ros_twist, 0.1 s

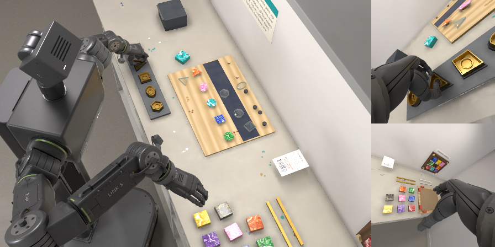R 473 -165 450, 0 0 -100, 100 0 0, 81, tips 13 -10 103, 18 89 104, 3 90 105, -11 90 102, -24 88 86. L 72 548 32, 0 -1 -100, -76 -65 0, 11, tips 15 -23 91, 15 -56 91, 5 -36 62, -8 -34 55, -18 -33 50. Base. Camera 598 -602 1531, -14 51 -85, 97 24 -2

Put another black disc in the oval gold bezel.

right_twist: {linear: {x: 0.000, y: 0.000, z: 0.000}, angular: {x: 0.00, y: 0.00, z: 0.00}}
right_gripper: {position: 0.081}
right_thumb: {thumb_x: 0.000, thumb_y: 0.000, thumb_z: 0.000}
right_index: {index_x: 0.000, index_y: 0.000, index_z: 0.000}
right_middle: {middle_x: 0.000, middle_y: 0.000, middle_z: 0.000}
right_ring: {ring_x: 0.000, ring_y: 0.000, ring_z: 0.000}
right_little: {little_x: 0.000, little_y: 0.000, little_z: 0.000}
left_twist: {linear: {x: 0.205, y: -0.042, z: 0.016}, angular: {x: 0.00, y: 0.00, z: 0.00}}
left_gripper: {position: 0.014}
left_thumb: {thumb_x: 0.000, thumb_y: 0.000, thumb_z: 0.000}
left_index: {index_x: 0.000, index_y: 0.000, index_z: 0.000}
left_middle: {middle_x: 0.000, middle_y: 0.000, middle_z: 0.000}
left_ring: {ring_x: 0.000, ring_y: 0.000, ring_z: 0.000}
left_little: {little_x: 0.000, little_y: 0.000, little_z: 0.000}
cmd_vel: {linear: {x: 0.000, y: 0.000}, angular: {z: 0.00}}
